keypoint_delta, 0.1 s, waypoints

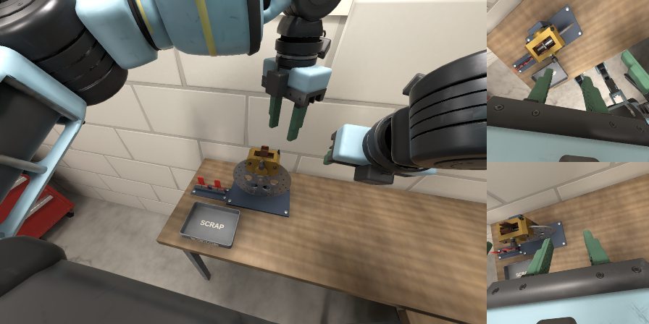R 202 226 233, 14 80 59, 96 3 -27, 51. L 84 187 300, 0 100 -1, 52 -1 -85, 49. Base. Head 13 44. Camera 536, 0 69 72, 100 0 0

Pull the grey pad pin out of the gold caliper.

R451538499515473525498473532 L492521521482501506519500494 B500500500 E496500
